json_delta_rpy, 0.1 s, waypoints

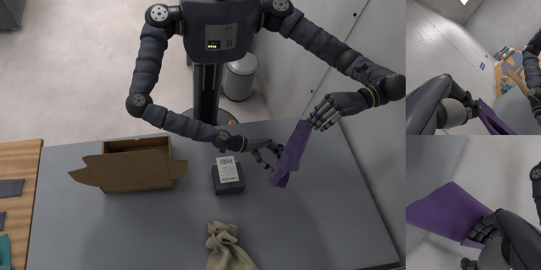R 596 136 222, 79 55 -27, -57 82 0, 36, tips 15 21 124, 21 72 125, 4 72 125, -13 73 121, -28 75 109. L 586 180 497, 16 -60 -79, -4 79 -61, 0, tips 11 -49 123, 22 -49 125, 2 -50 126, -12 -47 121, -28 -49 109. Base. Camera 986 -212 1196, -49 9 -87, 14 99 3

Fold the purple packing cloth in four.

{"right": {"position": {"x": -0.8, "y": -0.1, "z": 0.5}, "thumb": {"thumb_x": 0.1, "thumb_y": 0.0, "thumb_z": 0.0}, "index": {"index_x": 0.0, "index_y": -0.3, "index_z": 0.0}, "middle": {"middle_x": 0.0, "middle_y": 0.1, "middle_z": 0.0}, "ring": {"ring_x": 0.0, "ring_y": 0.1, "ring_z": 0.0}, "little": {"little_x": 0.0, "little_y": 0.2, "little_z": 0.0}}, "left": {"position": {"x": 1.0, "y": -0.1, "z": 0.2}, "rotation": {"roll": 0.1, "pitch": -0.1, "yaw": 0.6}, "thumb": {"thumb_x": 9.1, "thumb_y": -31.8, "thumb_z": -17.2}, "index": {"index_x": -2.9, "index_y": 19.9, "index_z": -9.3}, "middle": {"middle_x": 3.3, "middle_y": 11.1, "middle_z": -5.6}, "ring": {"ring_x": 0.0, "ring_y": 0.2, "ring_z": -0.1}, "little": {"little_x": 0.1, "little_y": 0.0, "little_z": 0.0}}}
